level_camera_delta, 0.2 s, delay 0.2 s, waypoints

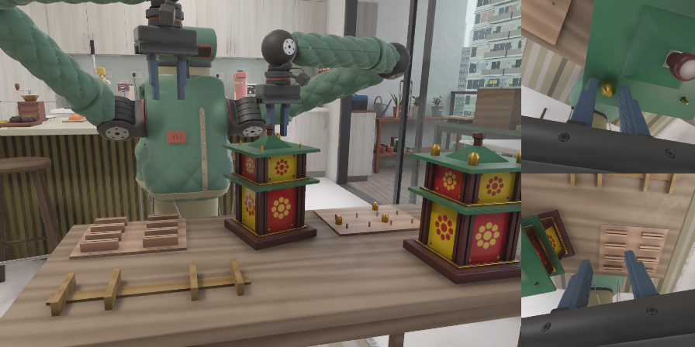R -181 7 747, 0 100 0, -87 0 -49, 40. L 44 105 965, 0 100 0, -87 0 -49, 26. Camera 1115, 0 22 98, 100 -1 0

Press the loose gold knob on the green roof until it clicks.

R500500500499501500500 L499488500501500500500
